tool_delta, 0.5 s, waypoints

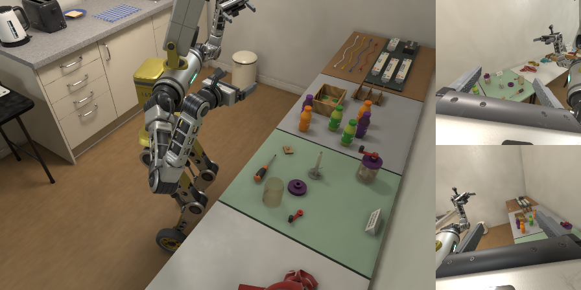R 64 541 899, 61 7 79, 79 2 -62, 110. L 106 540 1465, 38 7 -92, -89 28 -35, 110. Base. Camera 1079, 0 68 74, 100 0 0

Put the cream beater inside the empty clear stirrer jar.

R500500500500500500500 L501501500500500500500 B599488363
